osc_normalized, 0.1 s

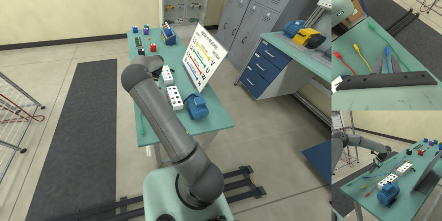R 535 126 73, -50 40 -77, 61 79 0, 24. Camera 4 134 652, 58 -13 -80, -22 -98 0

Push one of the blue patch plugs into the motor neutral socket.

[0.000, 0.000, 0.000, 0.000, 0.000, 0.000, 0.56]
